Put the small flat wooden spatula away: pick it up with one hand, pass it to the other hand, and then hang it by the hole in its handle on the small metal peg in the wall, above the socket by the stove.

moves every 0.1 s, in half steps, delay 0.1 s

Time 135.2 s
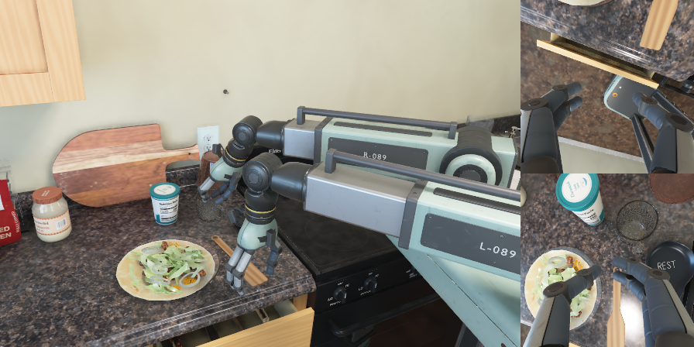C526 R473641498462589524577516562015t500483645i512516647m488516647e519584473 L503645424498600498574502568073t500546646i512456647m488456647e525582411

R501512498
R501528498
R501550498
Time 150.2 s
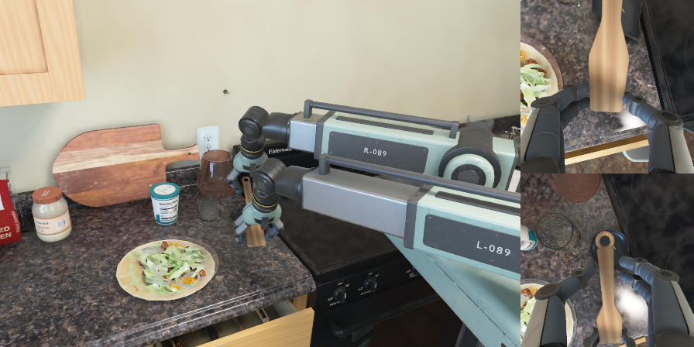C526 R498638508497593537599497515032t500475645i512524646m488525646e522580474 L504653471491591540598502517043t500530645i512469647m488470646e528594431

Rt500505500i500496500
Rt500505500i500495500m500495500
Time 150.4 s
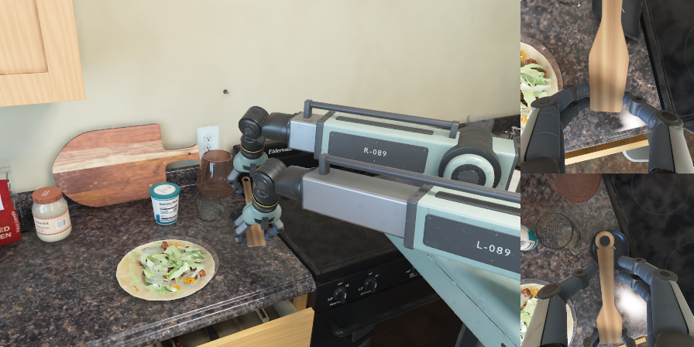C526 R498638508497593537599497515028t500477645i512523647m488522647e522580474 L504653472491591540598502517043t500530645i512469647m488470646e528594431

Rt500505500i500495500m500494500
Rt500505500i500495500m500494500
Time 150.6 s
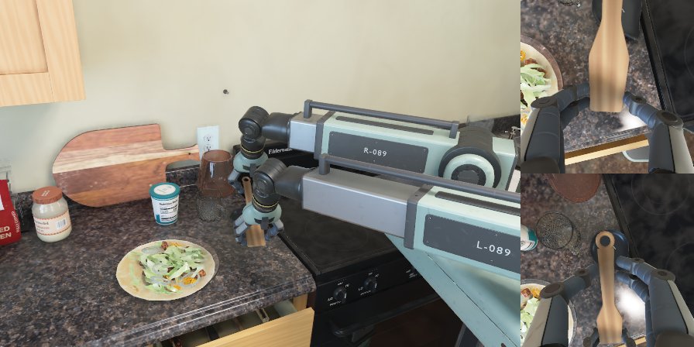C526 R498638508497593537599497515023t500480645i512520646m488520647e522580474 L504653472491591540598502517043t500530645i512469647m488470646e528594431

Rt500505500i500495500m500494500
Rt500501500i500499500m500498500
Rt500505498i500497499m500496498
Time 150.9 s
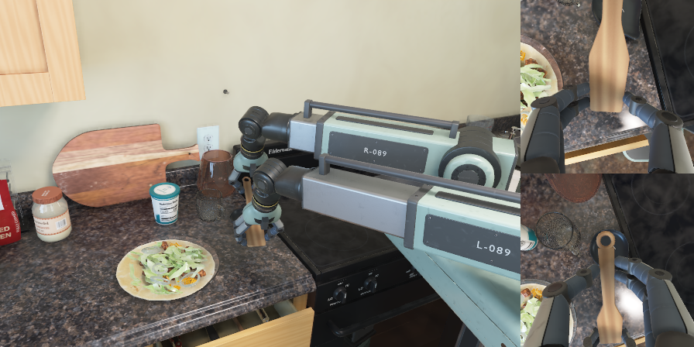C526 R498638508497593537599497515019t500481646i512518647m488517648e522580474 L504653472491591540599502517043t500530645i512469647m488470646e528594431

Rt500509496i500494498m500493497
Rt500512495i500492497m500491496
hold
